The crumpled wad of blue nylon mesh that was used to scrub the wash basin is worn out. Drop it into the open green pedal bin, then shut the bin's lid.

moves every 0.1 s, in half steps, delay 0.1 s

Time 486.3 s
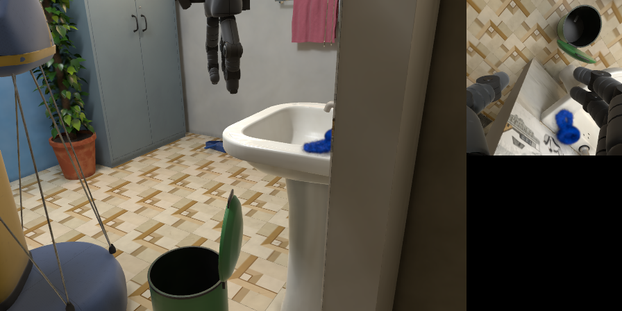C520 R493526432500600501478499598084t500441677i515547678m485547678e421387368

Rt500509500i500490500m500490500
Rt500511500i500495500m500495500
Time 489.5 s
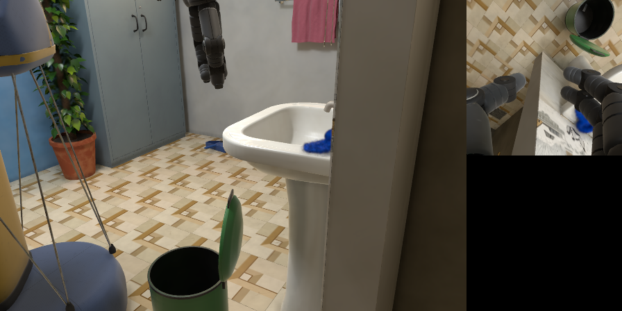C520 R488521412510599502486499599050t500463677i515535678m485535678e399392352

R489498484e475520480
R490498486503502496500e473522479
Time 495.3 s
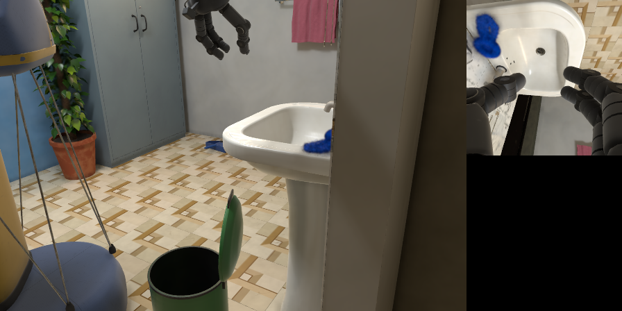C520 R496516491540585534423510563050t500463677i515535678m485535678e429453359

R499484520497494495500e509488506
R499486518497494495500e509488508
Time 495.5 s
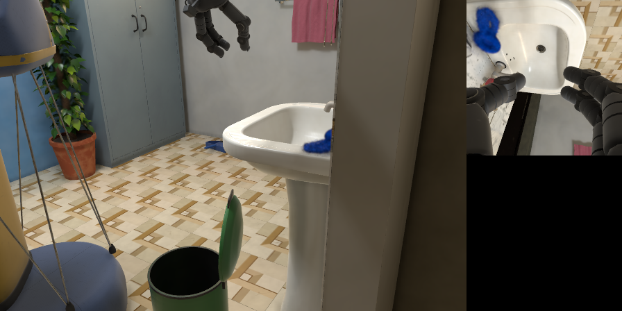C520 R496514493541585534422513562050t500463677i515535678m485535678e431452361

R499486516497496495500e507488505
R500488514496496497500e508492503
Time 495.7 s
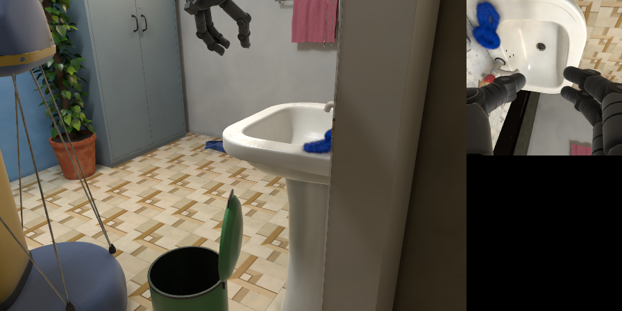C520 R496513495541584534421515560050t500463677i515535678m485535678e433450362

R500486514498496498500e504490503
R498490512499496496500e500496502
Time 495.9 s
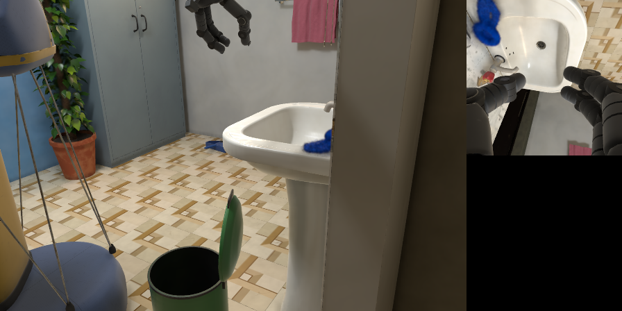C520 R496512496542584534420516558050t500463677i515535678m485535678e434449364

R498488512497496495500e504492503
R496490510
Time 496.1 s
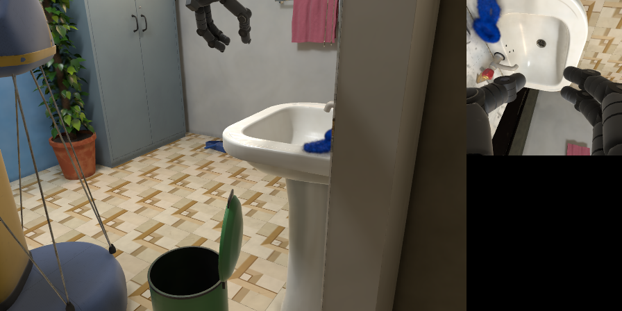C520 R496511497543584534420518557050t500463677i515535678m485535678e435448364

R498490510498498498500
R499492508498498498500
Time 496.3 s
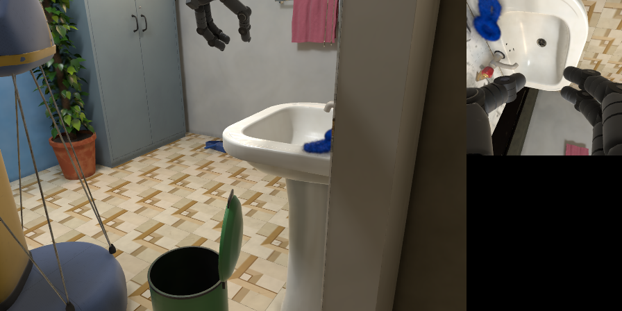C520 R496510498543584533420519556050t500463677i515535678m485535678e436447365

R499492506498498498500
R497494506e496494497
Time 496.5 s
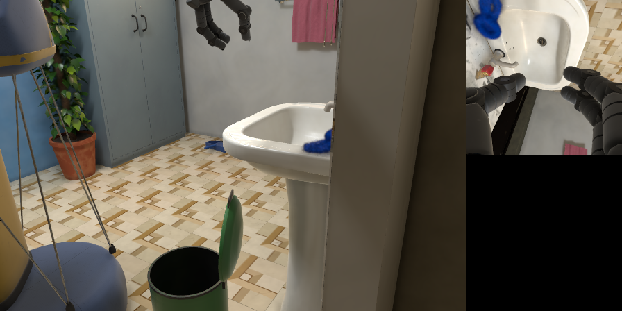C520 R496510499543584533419520555050t500463677i515535678m485535678e437447366

R497496506
R497494504
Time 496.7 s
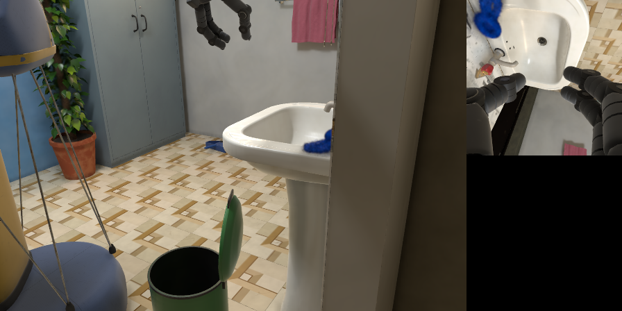C520 R496509499544584533419520555050t500463677i515535678m485535678e437446366

R498496502498498500500
hold
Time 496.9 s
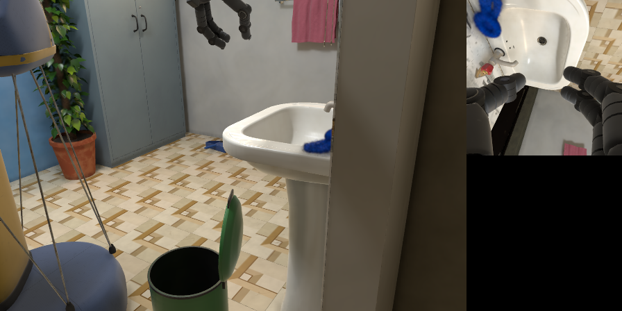C520 R496509500544584533419520555050t500463677i515535678m485535678e438446366

hold
R506504503498502498500
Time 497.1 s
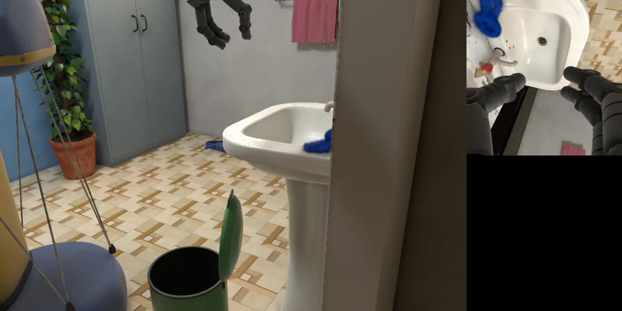C520 R496509499543584533419521554050t500463677i515535678m485535678e438446367

R516516503492504499500
R532534505486506498500e535498532
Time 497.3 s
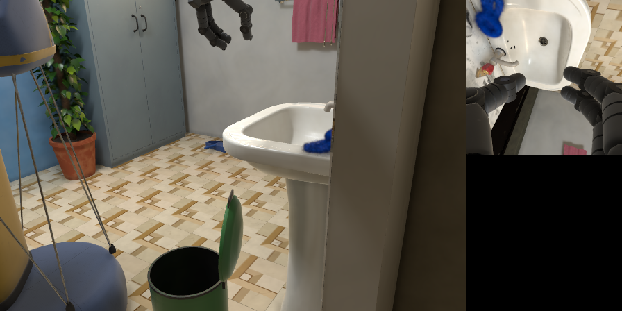C520 R498510499544584532419522555050t500463677i515535678m485535678e438446367

R547550508480508497500e552480549
R558560506474512498500e567460572
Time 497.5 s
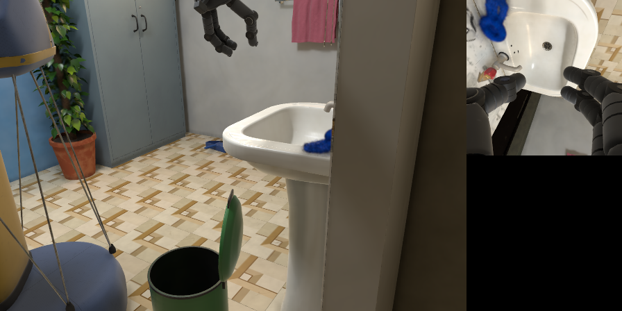C520 R502516500546585525421526555050t500463677i515535678m485535678e443445371

R564566507472514495500e572440589
R564572507470514495500e572434600
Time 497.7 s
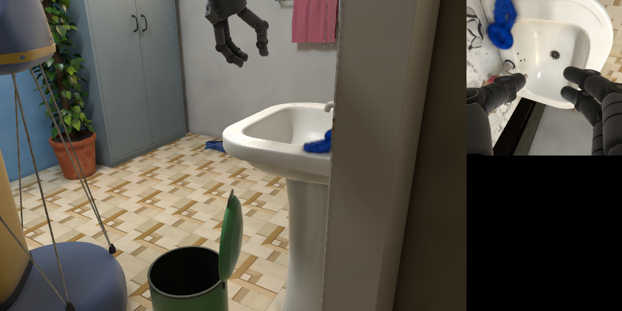C520 R510523500547587515423532556050t500463677i515535678m485535678e450441379

R566570503470514495500e572438614
R568566505470512495500e569464619
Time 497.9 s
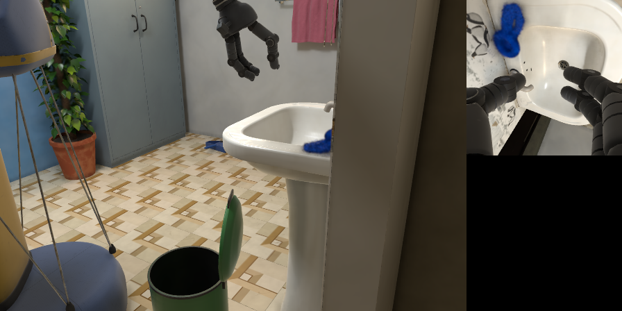C520 R517531500549587503427539556050t500463677i515535678m485535678e458434390

R566572503468512495500e565504621
R566570503470514495500
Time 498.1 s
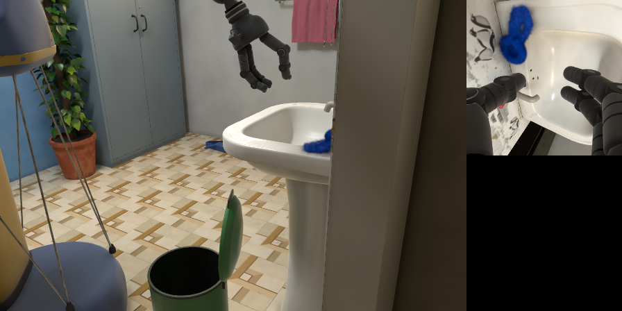C520 R525540500550586491430546554050t500463677i515535678m485535678e466429403

R568572505470514495500
R559566508472512495500e547510632
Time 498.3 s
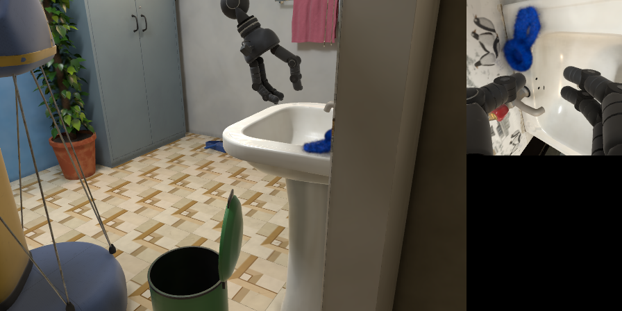C520 R533548500550584479433553553050t500463677i515535678m485535678e472432416

R552558507474510496500e538488634
R537536506483508495500e525492604
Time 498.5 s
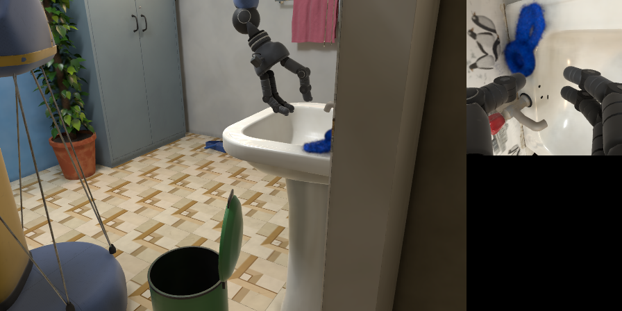C520 R540555500550581469436559550050t500463677i515535678m485535678e478433431

R520522503490506496500e514502563
Re506500527
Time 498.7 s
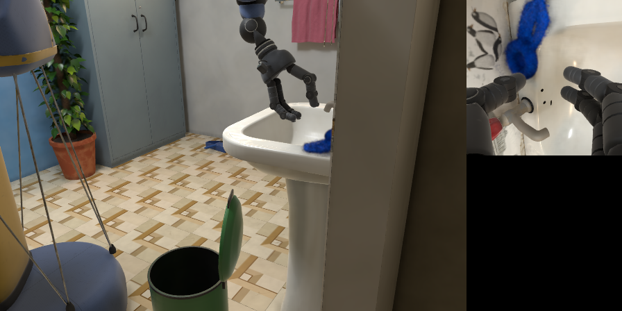C520 R544559500550578463438562548050t500463677i515535678m485535678e480431442

R500500500498500500500
R498498502
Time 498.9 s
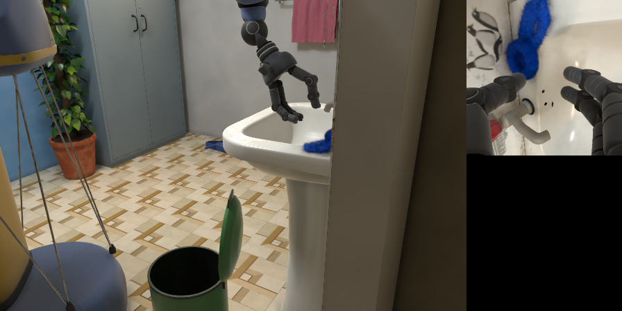C520 R545560500550578462439563548050t500463677i515535678m485535678e481431446

hold
hold
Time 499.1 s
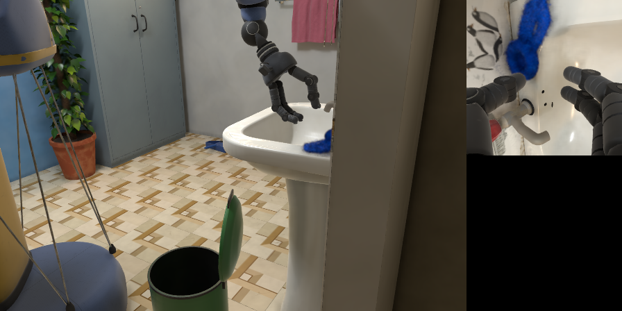C520 R545560500550577462439563547050t500463677i515535678m485535678e481431447

hold
R507502493
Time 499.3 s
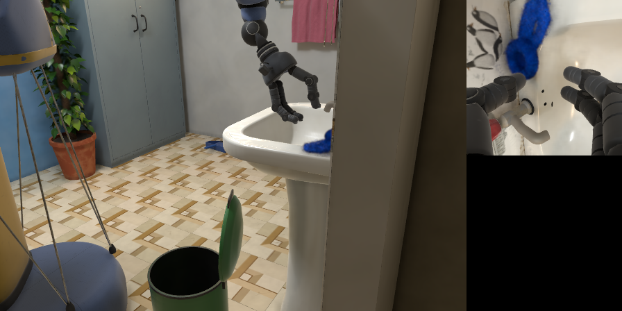C520 R545560500550577462439563547050t500463677i515535678m485535678e481431447

R519508483
R536518468
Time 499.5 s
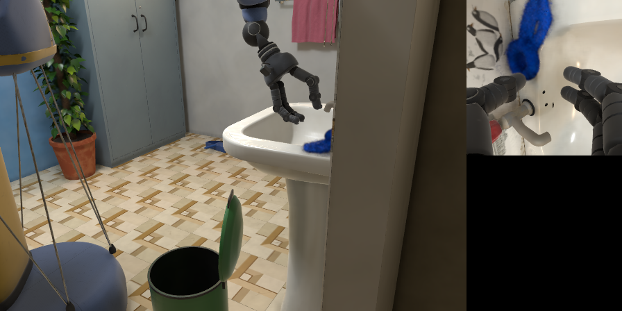C520 R546561499550577461439563547050t500463677i515535678m485535678e481431446

R548528457
R548538457500500500500
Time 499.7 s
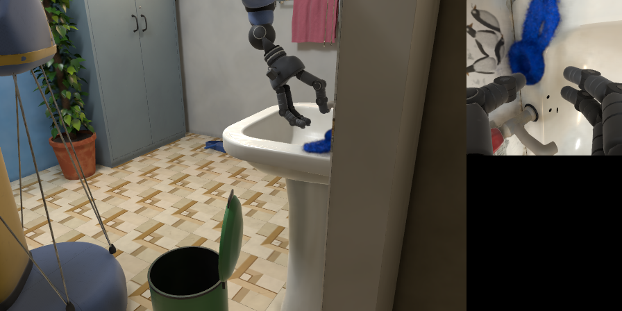C520 R551563495550577461439563547050t500463677i515535678m485535678e481433444

R543540465
R530534477e502526498
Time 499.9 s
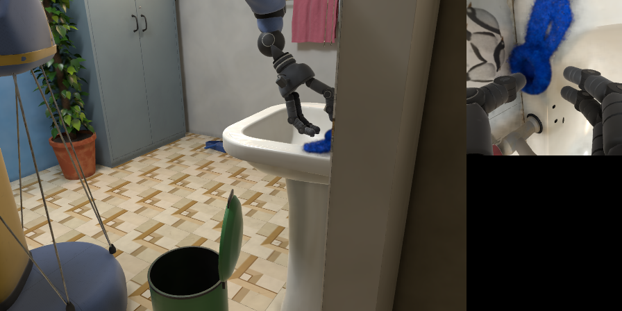C520 R557568490550578461438563547050t500463677i515535678m485535678e481436442

R516522487
hold
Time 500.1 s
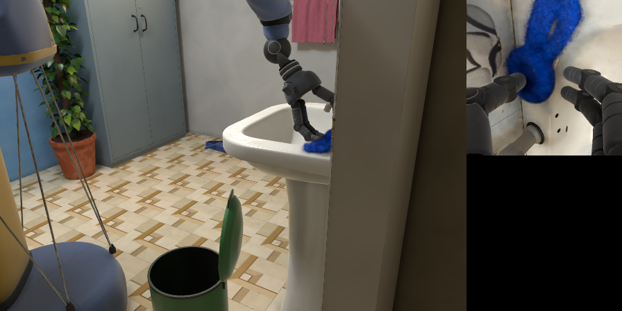C520 R560572488550578461438563547050t500463677i515535678m485535678e481439442

R498498500
R498496502
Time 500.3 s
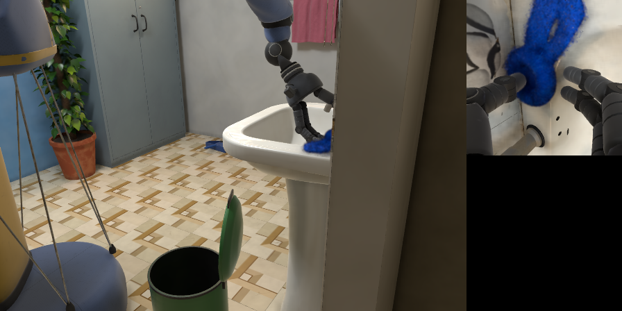C520 R560573487550578461439563547050t500463677i515535678m485535678e481439442

Rt500504500i500496500m500496500
Rt500512500i500488500m500488500
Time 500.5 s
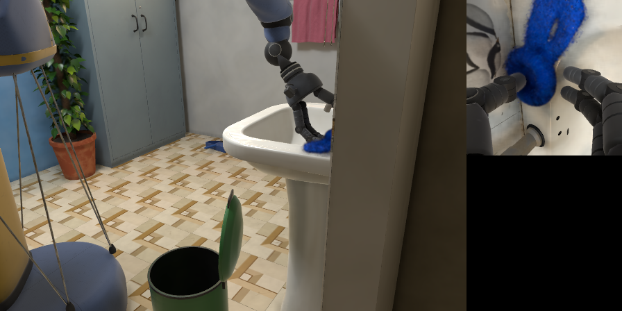C520 R560573487550577461439563547050t500463677i515535678m485535678e481439442

Rt500512500
Rt500512500i500488500m500488500
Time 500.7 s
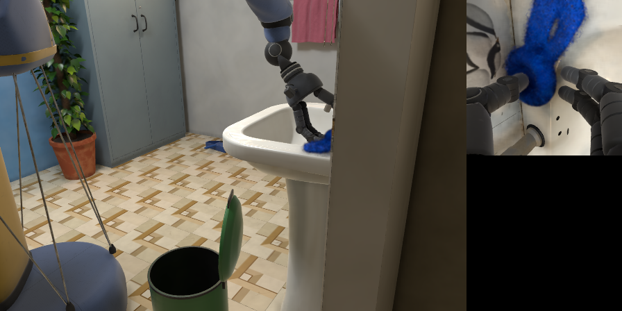C520 R560573487550577461439563547037t500470677i515529678m485529678e481439442

Rt500512500i500488500m500488500
Rt500502499i500498499m500498499
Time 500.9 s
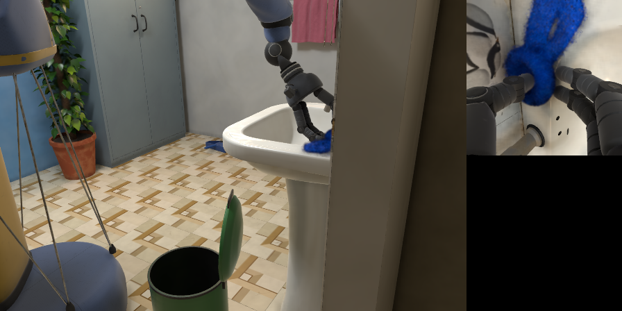C520 R560573487550578461439563547024t500476677i515523678m485523678e481439442

Rt500506498i500494498m500495498
R496486501t500507498i500493498m500495499
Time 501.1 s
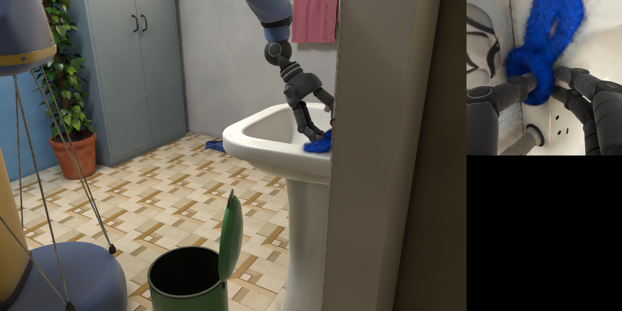C520 R560573488550578462439563547021t500478677i515522678m485521678e481439442

R489472506m500494499
R472452511
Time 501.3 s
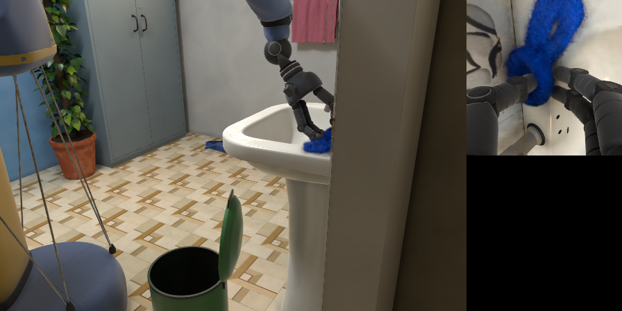C520 R560571488550578462439563547016t500481676i515520678m485519678e481439441

R451438516500502500500t500505498i500495499m500495499
R433446515t500506497i500494498m500495498
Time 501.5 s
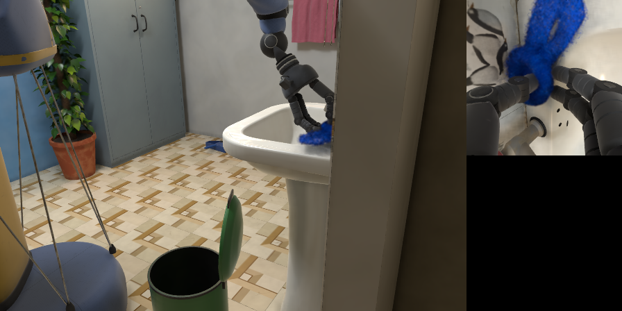C520 R556566489550577462439563547014t500482676i515519678m485518678e480436440

R426462516t500507497i500494498m500494498e497478495
R441478512t500507497i500494498e498486500
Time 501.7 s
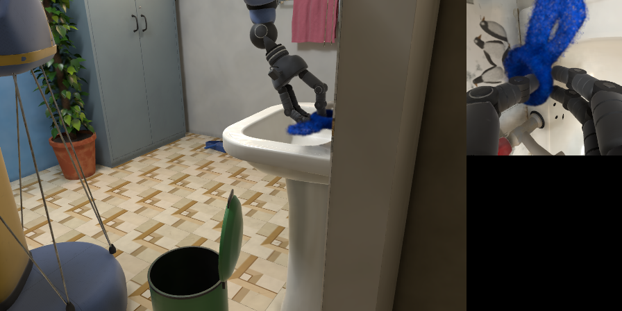C520 R548560491550578462439563548012t500483676i515518678m485517677e480432438

R464486508t500507497i500493498m500494498e501496506
R481494505t500508497e501502504
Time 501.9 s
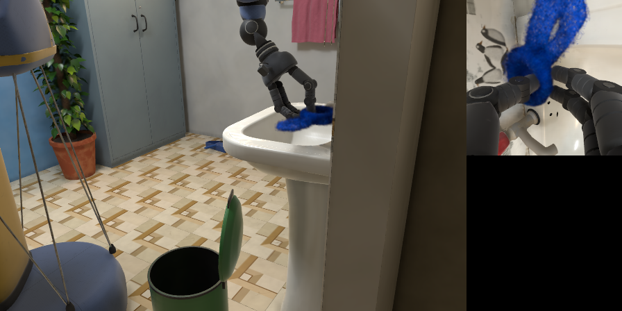C520 R543559492550577462439563548011t500483675i515517677m485516677e479430438

Rt500508497i500493498m500494498e501502504
Rt500509497m500493498
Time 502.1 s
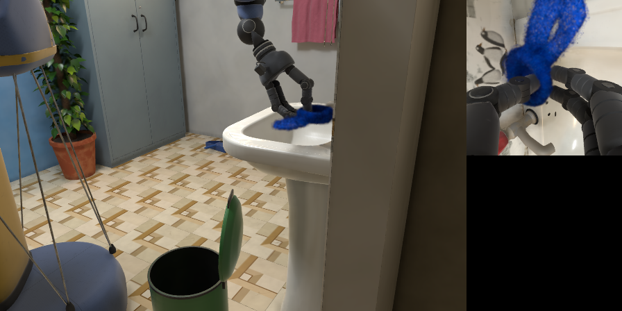C520 R542558492550578462439563548009t500484675i515516677m485516677e479429438

R498496502i500493498
R496496501
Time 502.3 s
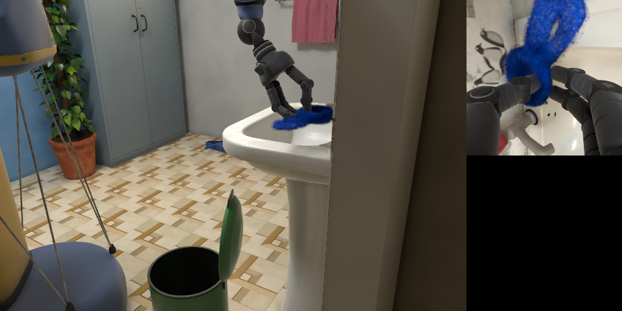C520 R542559492550578461439563548008t500485675i515516677m485516677e479429439

R486496502500498500500t500509497i500492497e499488504
R469496503m500493497e498470510
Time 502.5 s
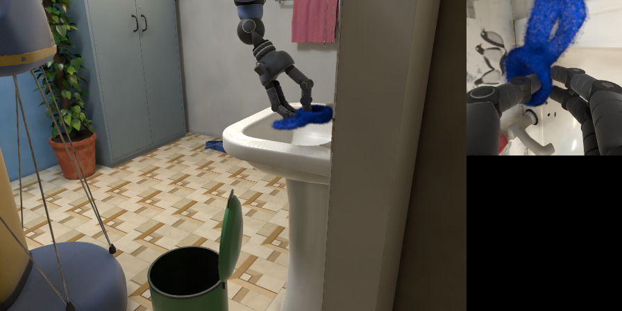C520 R541559492550578461439563548008t500485675i515516678m485515677e479429439

R440494504500496502500e497474504
R416496504499492504500e496486489
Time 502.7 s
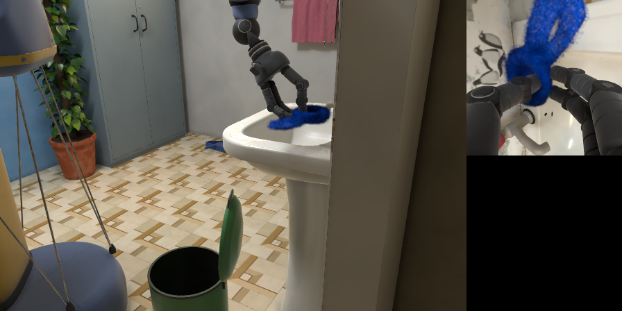C520 R537558492550578462438563547007t500485675i515516677m485515677e479425440

R400498503501490504500t500509496i500492497m500492497e494488485
R394498502502492502500t500512495i500490496m500491497e496466510
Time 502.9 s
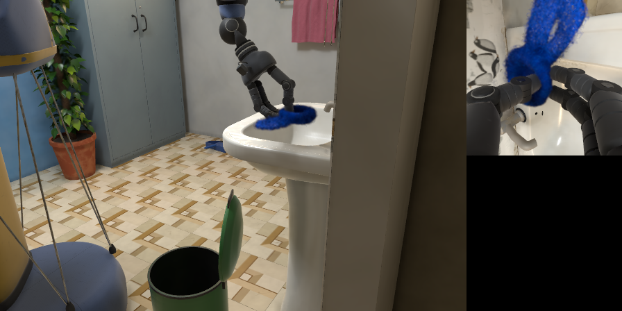C520 R527558492551578464436562545007t500485675i515516677m485515677e479423440

R390498504501492504500t500514494i500488496m500489496e499468520
R390496506499492504500t500516493i500487495m500488495e501484508
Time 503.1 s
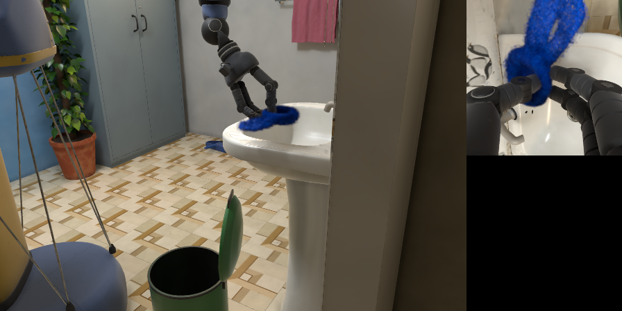C520 R515558492552579467434561543006t500486675i515515677m485515677e478419441

R388498503499490504500t500516493i500486495m500487495e502478527
R390498504501490504500t500517492m500486494e500466547
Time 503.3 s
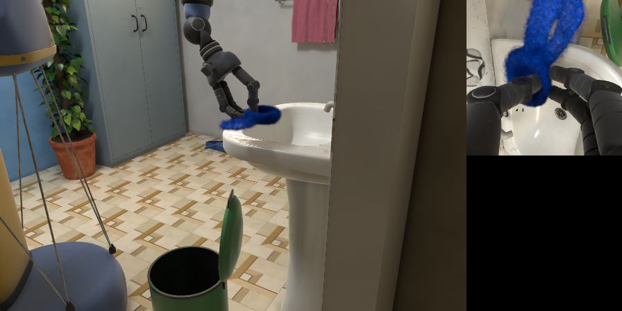C520 R503558493552580469431560541005t500487675i515515677m485514677e478417442

R392496504501492504500i500485494e502478545
R390500506499492506500i500486495m500487495e504484560
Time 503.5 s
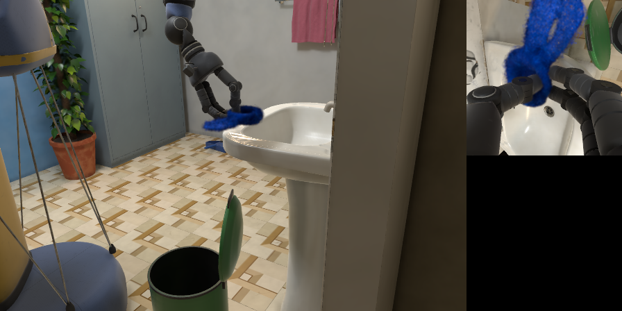C520 R491558493552580472429559538004t500487675i515514677m485514677e478412448

R391510506499490506500t500515493i500487495e507486580
R396522505499490504500t500514494m500488496e511512579
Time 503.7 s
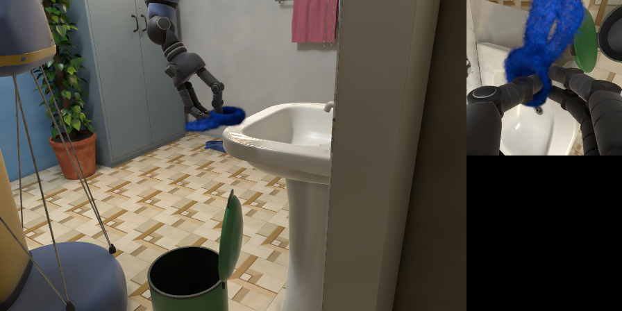C520 R479559494552581474427558536004t500487675i515514677m485514677e479410455

R400538503501488504500t500511495i500490496m500490497e513552567
R409558501501488506500t500512495i500489496e515580557
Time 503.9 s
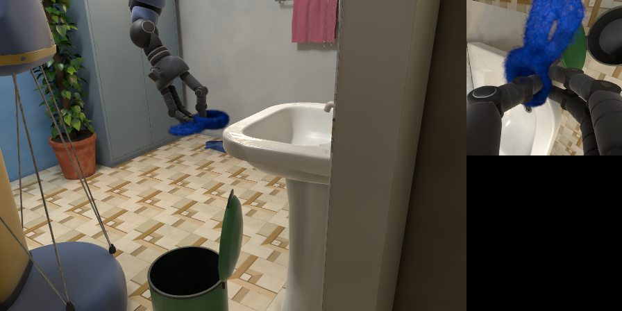C520 R468562494552582477425557533004t500487675i515514677m485514677e480411466

R427576500501488506500t500507497i500493497m500493497e515598545
R447588501501488504500t500504499i500496499m500496499
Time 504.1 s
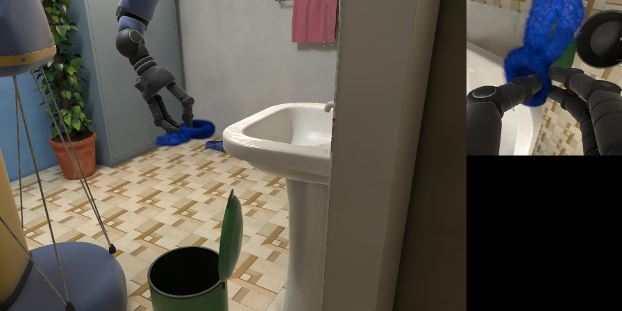C520 R459570494551583480422555529005t500487675i515514677m485514678e482420473

R463598502501488504500e511618486
R478600500501488504500t500507498i500494498m500494498e506618452
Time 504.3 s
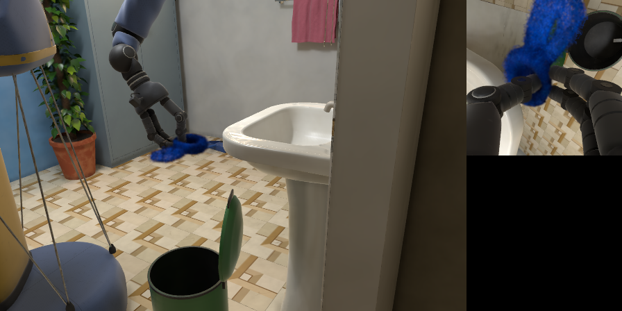C520 R454580494551584482420554526007t500485676i515515678m485515678e483432478

R488602498502490502500t500509496i500492497m500493497e501610435
R494600499502490502500t500510496m500492497e493608410
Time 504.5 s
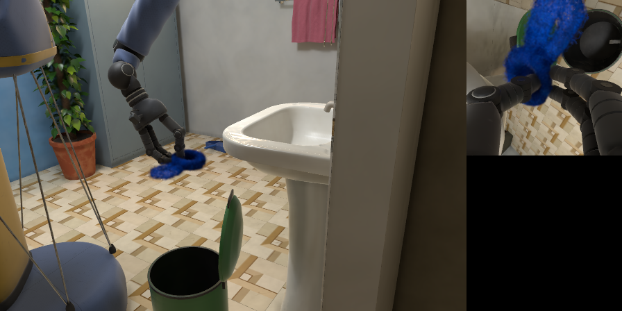C520 R452593494550585485418553522008t500485676i515516678m485515678e484445475

R496598501502490502500i500491497e486600400
R494604499502492502500t500510496m500492497e476612378
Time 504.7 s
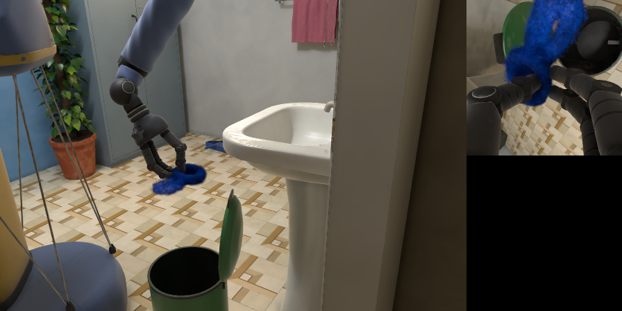C520 R452604494550585486417552519007t500485676i515515678m485515678e483457468

R496604501504492503500e457618347
R498604500504492503500i500492497e446610341
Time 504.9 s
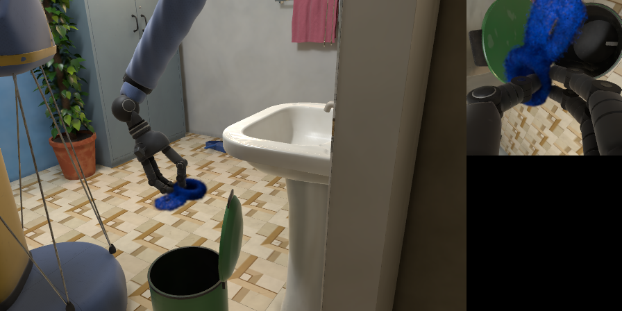C520 R451616494550586488416551517007t500485676i515515678m485515678e481470458

R498602498t500509496e442594362
R498602500504494501500e445574391
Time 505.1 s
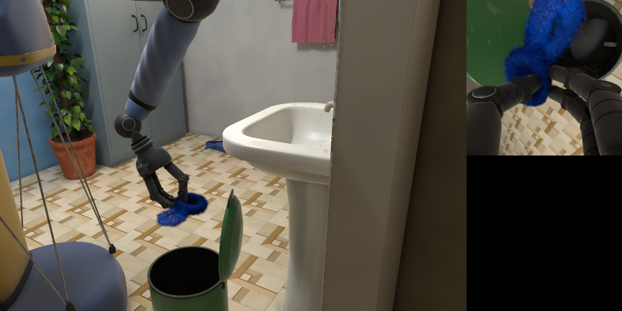C520 R451628494549586489415550516007t500485676i515515678m485515678e475483443

R498602502m500493497e454558425
R500602502504496501500e463550453
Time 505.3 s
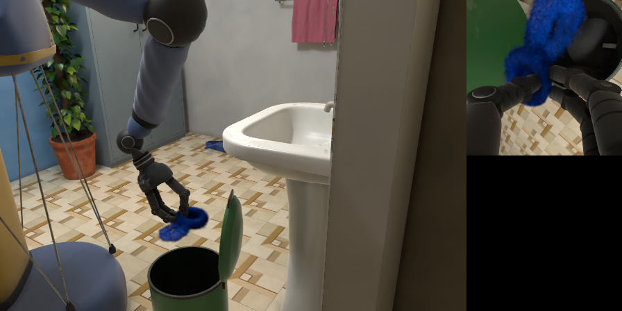C520 R451640494549587489415550514007t500485676i515515678m485515678e469494432

R499594504e470544473
R499584504e473540481
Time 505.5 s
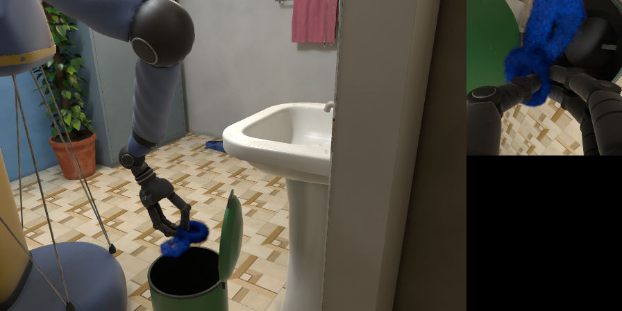C520 R451652494549587489414550514007t500485676i515515678m485515678e463503426

R500562502m500492497e478528484
R502536502504496499500e486514485
